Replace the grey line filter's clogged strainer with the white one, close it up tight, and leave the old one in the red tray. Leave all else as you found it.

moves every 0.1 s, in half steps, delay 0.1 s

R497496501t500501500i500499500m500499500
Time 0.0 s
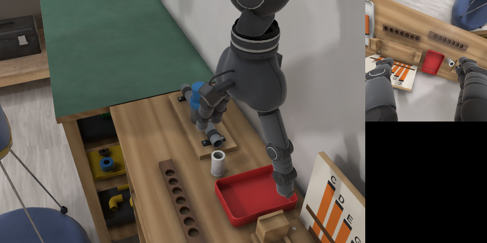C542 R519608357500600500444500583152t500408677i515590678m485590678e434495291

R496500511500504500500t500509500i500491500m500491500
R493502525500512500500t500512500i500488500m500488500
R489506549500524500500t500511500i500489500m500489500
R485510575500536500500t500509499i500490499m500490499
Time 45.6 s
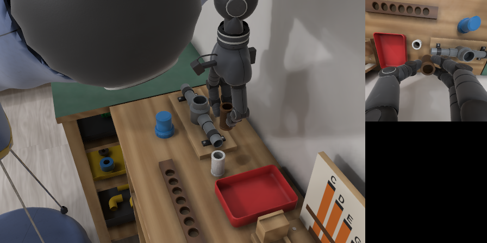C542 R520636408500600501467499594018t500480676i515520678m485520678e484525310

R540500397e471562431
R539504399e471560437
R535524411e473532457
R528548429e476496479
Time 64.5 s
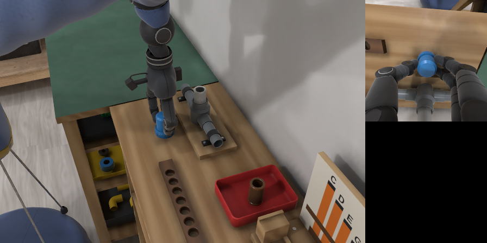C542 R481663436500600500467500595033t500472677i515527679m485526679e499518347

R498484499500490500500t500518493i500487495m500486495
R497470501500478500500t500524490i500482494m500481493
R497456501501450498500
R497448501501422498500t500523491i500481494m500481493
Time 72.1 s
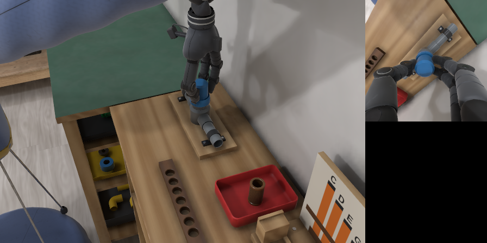C542 R505644445500600500558500581030t500468677i515522677m485521677e500522343

R505500504500564500500
R505500504501540498500
hold
hold
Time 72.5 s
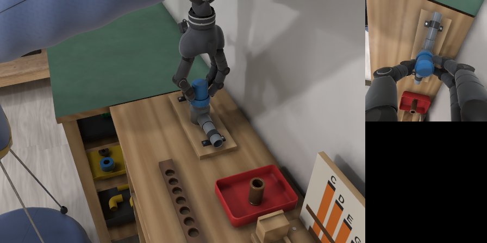C542 R505644445500600500586500552030t500468677i515522677m485521677e500522343

R505500504t500527490m500487495
R498498499500496500500t500513496i500494498m500494498
R489498496500488500500t500499500i500501500m500501500
R489496496501478498500t500498500i500501500m500501500
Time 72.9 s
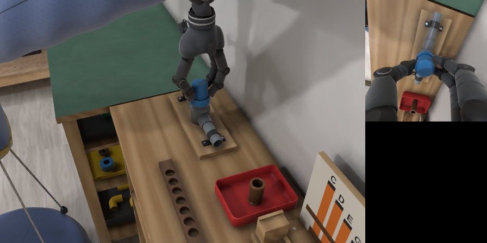C542 R505644445500600500584500554031t500469677i515523677m485522677e500522343

R492496497500466500500t500496500i500502500m500502500
R494496498500442500500t500495500i500502499m500502499
R494496500500420500500t500495500i500505500m500509500e499500497
R496496501500410500500t500499500i500506500m500510500
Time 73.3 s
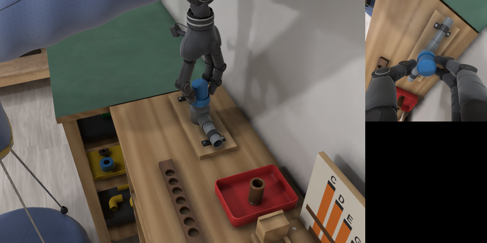C542 R505644444500600500567500574038t500465677i515528677m485525677e499521342

R497498501500404500500i500506501m500510501
R497498501500406500500t500502500i500503501m500504501e499496502
R498498499500406500500m500500501
R500498500500408500500m500498500
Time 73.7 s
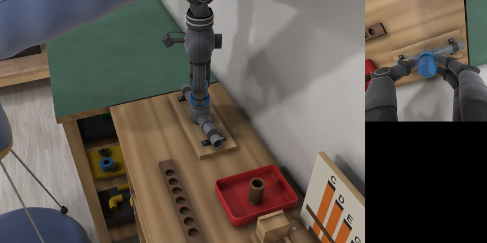C542 R504644444500600500495500600048t500464677i515534678m485535678e499519343

R499496502501408498500e497496501
R497494501501406498500
R497496501500406500500e498498499
R497498501500404500500
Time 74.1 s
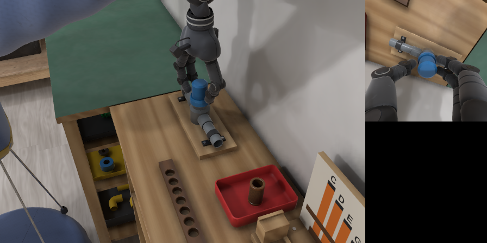C542 R504644444500600500431500573046t500465677i515534678m485534678e497517343

R497500501500404500500
R497496501501402498500e497494501
R499496502501404498500
R497498501500408500500
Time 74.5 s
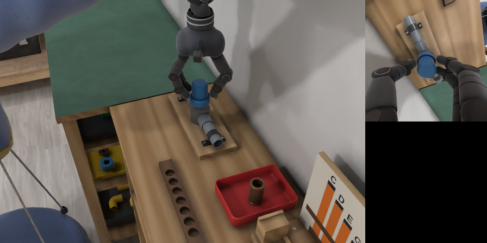C542 R505644445500600500400500508046t500465677i515534678m485534678e497514345

R497498501500408500500e497496501
R497496503500406500500
R497496501500402500500
R497496501501404498500e498494499
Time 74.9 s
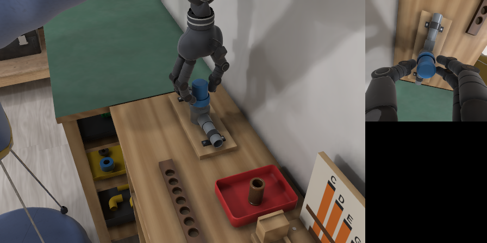C542 R505644445500600500414499448046t500465677i515534678m485534678e495512346

R496496501503404499500
R496498501502404501500
R496498501500402500500e496492505
R496498501500404500500
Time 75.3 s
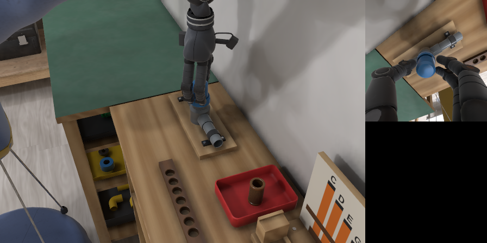C542 R504644445500600500480500402046t500465677i515534678m485534678e494509347

R497496501500402500500e497494503
R497496501501404498500
R496498501501404498500
R496496501500408500500e497494501
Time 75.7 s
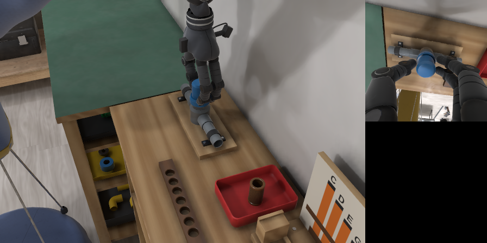C542 R504644445500600500551500414046t500465677i515534678m485534678e493506349

R496496501500430500500
R498498499500458500500t500506500i500495500m500495500
R498498499500488500500t500513500i500488500m500488500
R498498499500512500500i500488500m500488500
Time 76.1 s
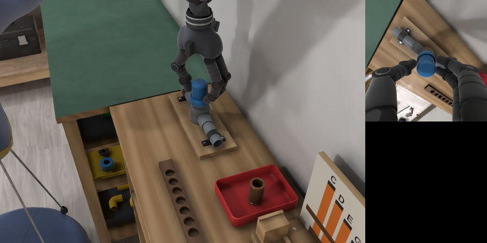C542 R504644445500600500583500444041t500468677i515532678m485531678e492504350

R497498501500536500500t500503498i500498499m500498499
R498498499500554500500t500510495i500495497m500497497e511524487
R498498499500574500500t500518492i500489495m500490495e517536481
R500498500500588500500t500522491i500486495m500487495
